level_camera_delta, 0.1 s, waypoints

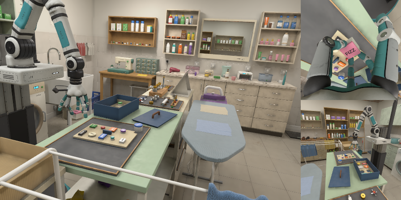R -371 382 1045, 0 100 -2, 44 2 90, 43, tips 0 -30 146, 90 -30 145, 16 24 146, -17 24 146, -90 -29 144. Base. Camera 519, 2 27 96, 100 -7 0

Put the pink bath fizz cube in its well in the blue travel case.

R508498530501505499485t500514493i499500500m496490496r505487495l500500500 B500500500
